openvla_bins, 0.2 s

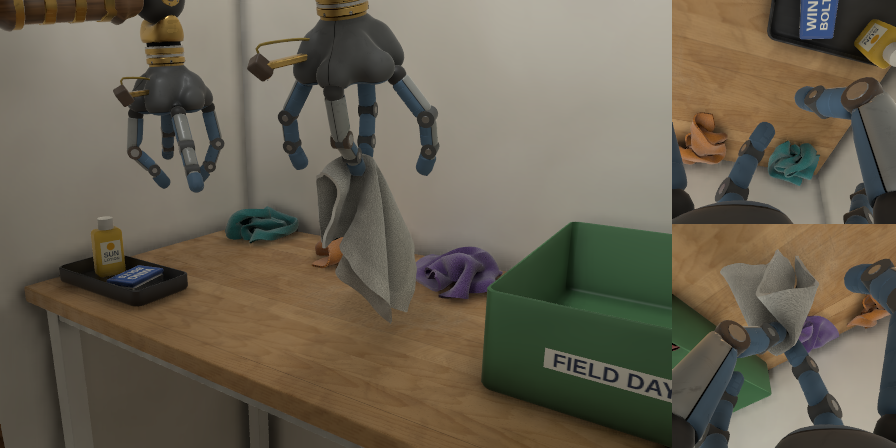R 31 -85 732, 12 86 50, 35 -51 79, 4, tips 0 -11 179, 85 0 180, -1 13 181, -84 0 180. L -261 -82 950, 5 95 31, -91 17 -37, 37, tips 0 28 179, 144 0 160, 0 -28 179, -144 0 159. Base. Camera 339, 0 -97 -25

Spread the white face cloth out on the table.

113 136 134 127 128 129 0 128 128 128 128 128 128 128 128 128 128 128 128 128 128 128 128 128 128 48 128 128 128 128 128 128 128 128 128 128 128 128 128 128 128
